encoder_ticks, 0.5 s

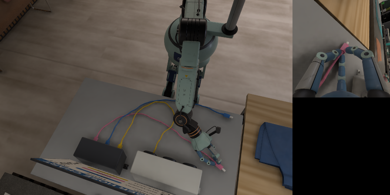R joints -8 54 86 -79 -41 101, 646 255 869, 42 71 -56, 89 -21 41, 13, tips 0 -8 147, 18 11 146, -11 9 149. Torso joints 287. Base. Camera 966 104 1864, -48 -21 -85, -30 95 -7
1961,2667,3023,1145,1587,3192,13,0,-8,147,18,11,146,-11,9,149,287,0,0,2048

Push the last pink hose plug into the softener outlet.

1961,2666,3023,1145,1587,3192,0,0,-7,145,18,11,146,-3,3,147,287,0,0,2048
